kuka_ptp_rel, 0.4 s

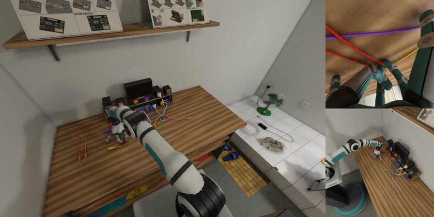R joints -18 74 48 4 75 -170, 661 212 13, -31 -4 -95, -94 -11 32, 27, tips 0 28 100, 110 -36 130, 13 13 148, -8 16 147, -112 -36 129. Torso joints 714. Base. Camera 20 155 865, 67 -30 -68, -41 -91 0

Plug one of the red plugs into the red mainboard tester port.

PTP_REL {A1 -0.01, A2 -1.89, A3 1.37, A4 -0.01, A5 0.51, A6 0.04}
GRIP(19.2)
SET_ring({ring_x -0.7, ring_y -6.7, ring_z -2.0})
